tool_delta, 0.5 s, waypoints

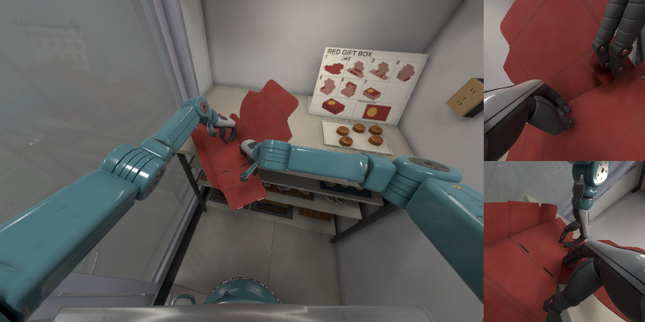R 26 464 382, 1 98 19, -40 -17 90, 82, tips 15 -2 124, 21 96 125, 4 95 125. L -59 487 523, 1 100 1, -75 1 -66, 11, tips 16 -36 123, 21 -61 125, 4 -62 125. Base. Head 0 50. Camera 1304, 0 77 64, 100 0 0

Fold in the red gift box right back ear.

R528535506538500497501t500500500i500500500m500502500 L500503512499501500519t498514502i501492502m500498501 B500500500
